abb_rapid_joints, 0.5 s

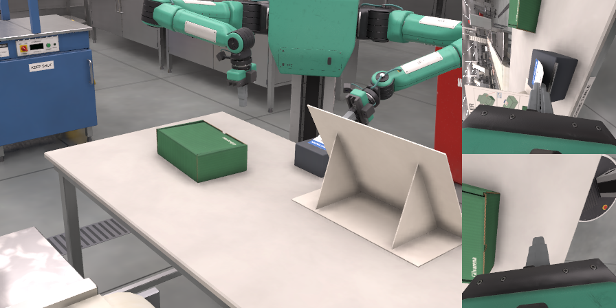R joints 103 44 -104 113 -79 81 -3, 515 -178 142, -7 4 -100, -93 35 8, 0. L joints 94 56 -115 121 18 -25 -16, 605 144 115, 66 -57 -50, -38 32 -87, 0. Torso joints 601. Base. Camera 2431 199 759, -90 -20 -38, -22 98 1
T_ROB_R: MoveAbsJ [102.9,44.4,-104.3,112.9,-79.1,81.1,-3.2], vmax, fine, tool0;
T_ROB_R: g_MoveTo 0.0;
T_ROB_L: MoveAbsJ [93.9,56.1,-115.2,121.4,17.7,-25.5,-16.3], vmax, fine, tool0;
T_ROB_L: g_MoveTo 0.0;
Set_torso [601.1];
Set_base [0.0,0.0,0.0];

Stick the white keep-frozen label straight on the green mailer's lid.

T_ROB_R: MoveAbsJ [102.1,49.8,-105.8,98.2,-76.5,83.5,-11.5], vmax, fine, tool0;
T_ROB_R: g_MoveTo 1.3;
T_ROB_L: MoveAbsJ [104.0,48.9,-117.1,121.4,27.6,-28.8,-15.6], vmax, fine, tool0;
T_ROB_L: g_MoveTo 0.7;
Set_base [0.0,0.1,0.0];
